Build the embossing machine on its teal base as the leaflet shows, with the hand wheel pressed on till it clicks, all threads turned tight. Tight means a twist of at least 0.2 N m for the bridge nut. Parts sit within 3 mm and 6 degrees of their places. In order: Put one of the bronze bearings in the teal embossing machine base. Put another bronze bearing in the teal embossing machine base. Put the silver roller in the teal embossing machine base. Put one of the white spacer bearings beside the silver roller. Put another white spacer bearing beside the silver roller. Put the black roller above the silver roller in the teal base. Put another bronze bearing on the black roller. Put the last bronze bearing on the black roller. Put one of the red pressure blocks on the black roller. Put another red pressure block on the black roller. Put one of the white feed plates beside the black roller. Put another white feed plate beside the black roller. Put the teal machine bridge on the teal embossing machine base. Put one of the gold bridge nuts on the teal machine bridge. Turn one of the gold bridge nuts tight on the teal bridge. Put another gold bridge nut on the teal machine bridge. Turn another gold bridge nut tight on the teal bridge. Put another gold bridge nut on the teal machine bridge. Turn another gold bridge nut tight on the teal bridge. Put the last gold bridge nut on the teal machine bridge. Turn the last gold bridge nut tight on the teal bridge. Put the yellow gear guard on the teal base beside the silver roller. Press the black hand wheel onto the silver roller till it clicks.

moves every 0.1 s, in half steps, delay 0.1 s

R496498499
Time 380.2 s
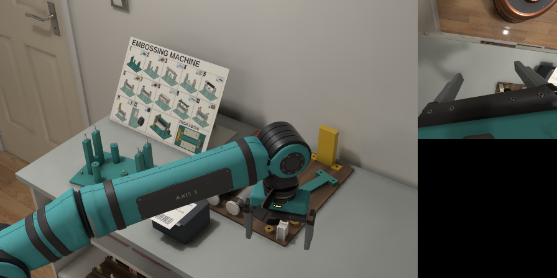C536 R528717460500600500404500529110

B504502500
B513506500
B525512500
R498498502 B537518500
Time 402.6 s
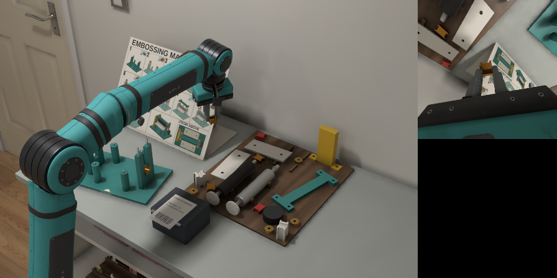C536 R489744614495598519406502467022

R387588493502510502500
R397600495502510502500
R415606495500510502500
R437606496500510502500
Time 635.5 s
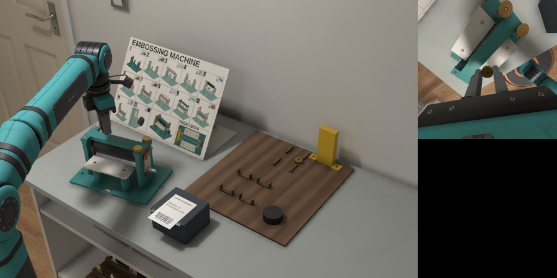C536 R413733590501600500563499423024

R424524530500426502500
R451522520500448502500
R475514509
R489506502502486500500
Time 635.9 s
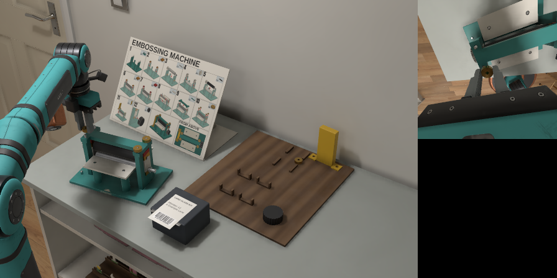C536 R401737595501600500589499455024

hold
hold
hold
hold
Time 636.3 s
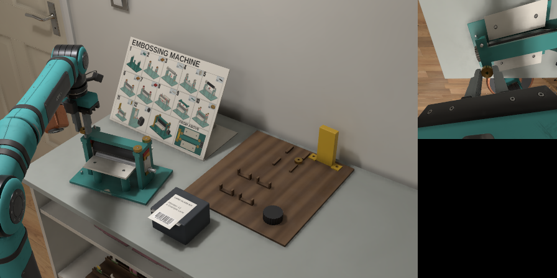C536 R400738595500600500591500458024

hold
hold
R500498498
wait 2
R501502496
R501506496
R501508496
R500508498
R500508498
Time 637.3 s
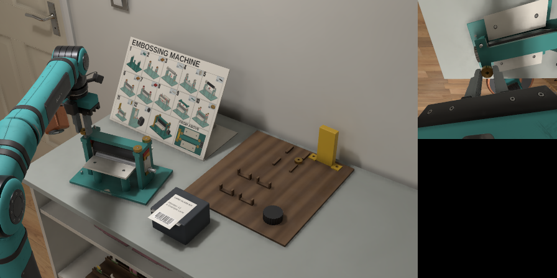C536 R400739595500600500591500458024

R500508498
R498510498
R498510498500508502500
R498506498500544500500
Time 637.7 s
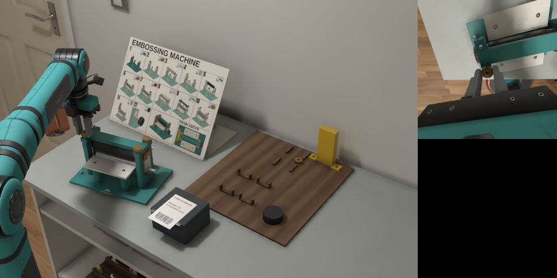C536 R400741595500600500591500458024

R500502498500588500500
R500502498500620500500
R500502498500636500500
R500502498502640500500
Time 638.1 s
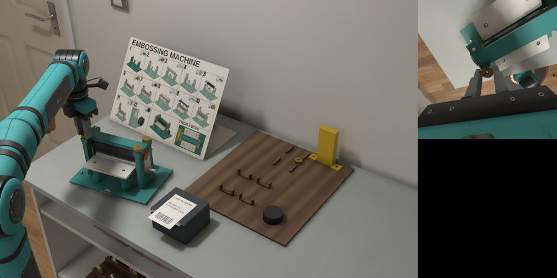C536 R400741595500600500562500421024

R500502500502642500500
R500502500502642500500
R500502500502644500500
R500502500502646500500
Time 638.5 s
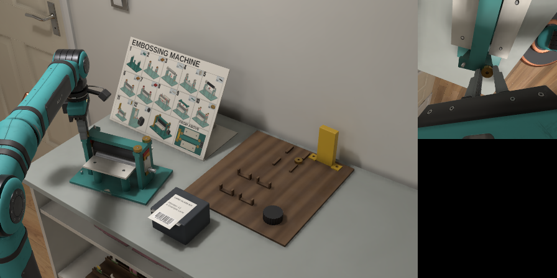C536 R400741596500600500487500401024

R502502498502648500500
R502502498502648498500
R502502498500646498500
R502502498500644498500
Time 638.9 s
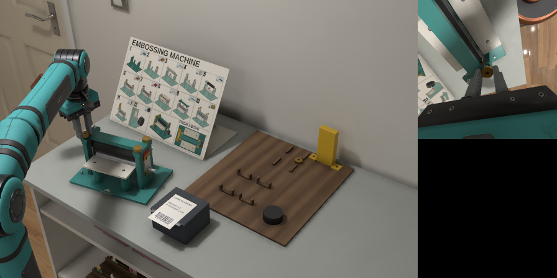C536 R400741596500600500418500443024

R502502498500646498500
R502500498500646498500
R502502498500646498500
R502502498500644498500
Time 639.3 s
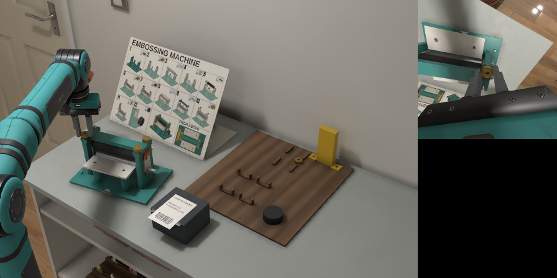C536 R400741596499600500402500521024

R503500497500644498500
R503500497498646498500
R503500497498648498500
R501500496498648498500
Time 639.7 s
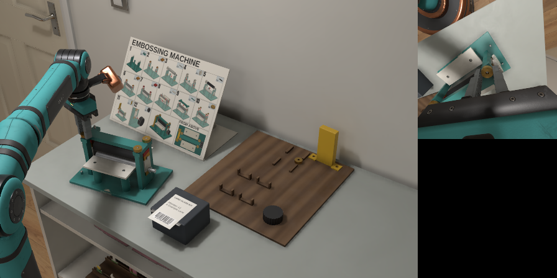C536 R401741596499600500449500586024

R501500496498648498500
R501500496498646498500
R501500496498644500500
R501500496498642500500
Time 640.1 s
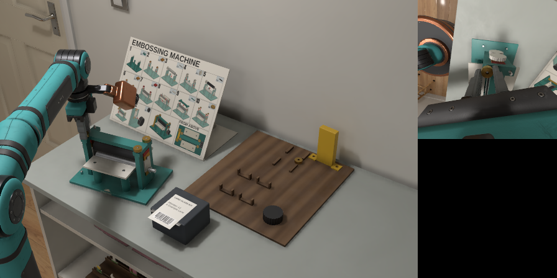C536 R401741595500600501529500596024

R501500496498642500500
R500500498498642500500
R500500498498636500500
R500500498500602500500
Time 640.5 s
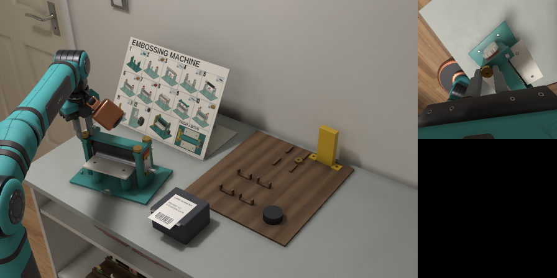C536 R400741595500600500589500546024

R500500498500558500500
hold
hold
hold
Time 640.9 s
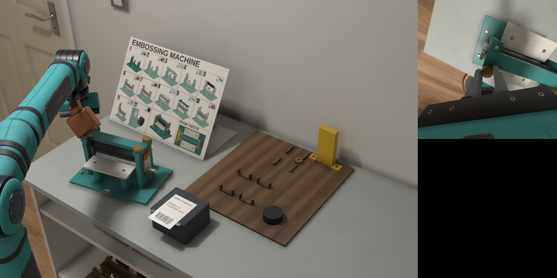C536 R400741595500600500599500513024

hold
R500500498500500500510
R500500498500500500508
hold
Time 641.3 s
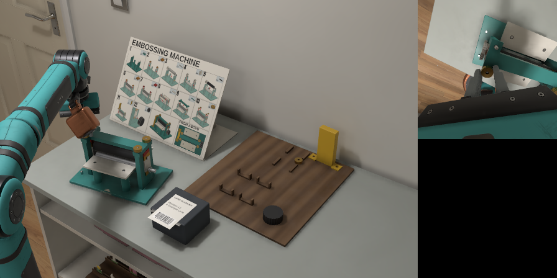C536 R400742595500600500599500513032

hold
R500498498500480500500
R500498498500438500500
R500496500500398500500
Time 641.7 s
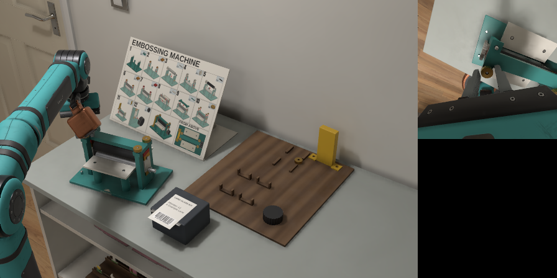C536 R401742595500600500597500523032

R500496500500372500500
R498496500500362500500
R498498498500358500500
R498498498500356500500
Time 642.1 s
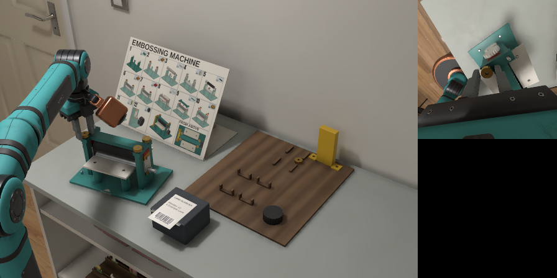C536 R400741596500600500555500583032

R500498498500358500500
R500498498502358500500
R500498498502358500500
R501498496502358500500
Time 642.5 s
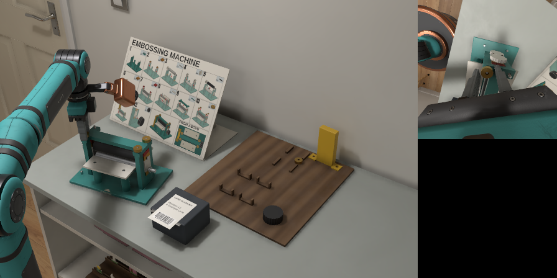C536 R400742596500600500478500597032

R500498498500358500500
R500498498500358500500
R500498498500358502500
R500498498500358502500
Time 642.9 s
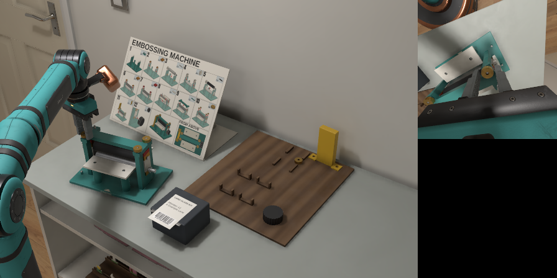C536 R400742596501600499414501551032

R500496498500358502500
R500496498500358500500
R500498498502358502500
R500498498500358502500
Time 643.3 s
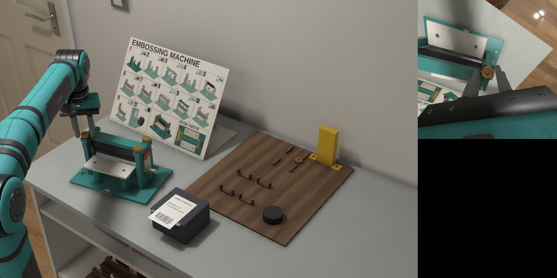C536 R401741596501600500404501473032

R500498498500358502500
R498498498500358500500
R498498498500358500500
R500498498500358500500
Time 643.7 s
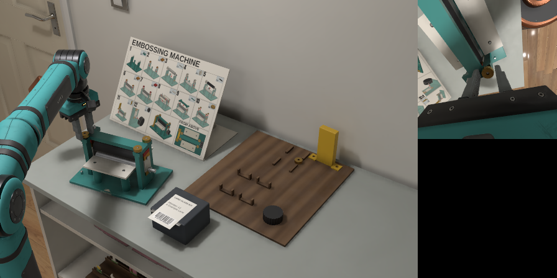C536 R400741596501600500445501417032

R500498498498358502500
R500498498498372502500
R500498498498412500500
hold
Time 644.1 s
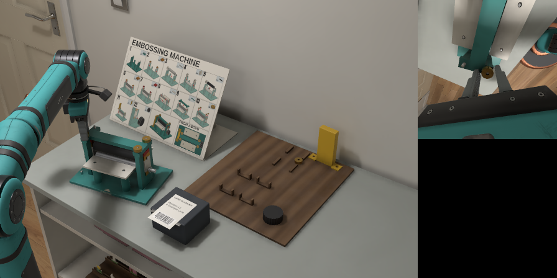C536 R401742596500600500524500403032

R498498498500484500500
hold
hold
hold
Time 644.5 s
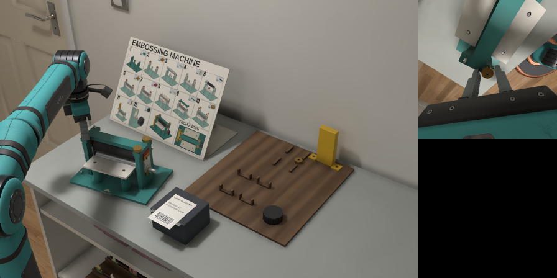C536 R400742596500600500531500405032

R500498498500502500468
hold
hold
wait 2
R500498498500532500500
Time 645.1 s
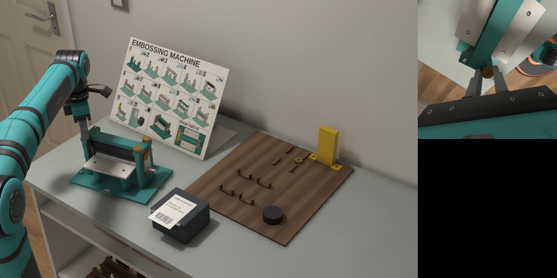C536 R400742596500600500530500405024

R500498498500576500500
R500498498500614500500
R500498498500634500500
R500498498500640500500
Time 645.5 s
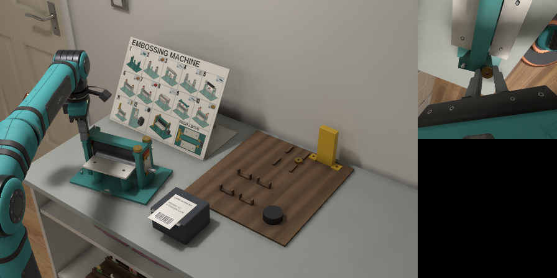C536 R400742595500600500488500401024

R500498498502642500500
R500498498502642498500
R500498498502642498500
R500498498500642498500
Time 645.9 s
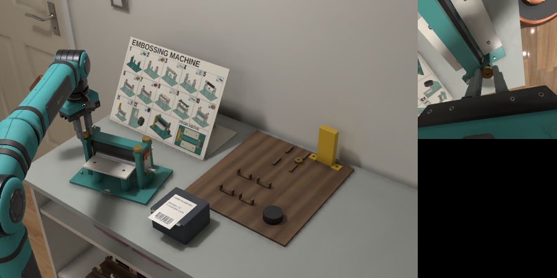C536 R400742595500600499427500432024

R500498498500642498500
R500498498500642498500
R500498498500642498500
R500498498500642498500
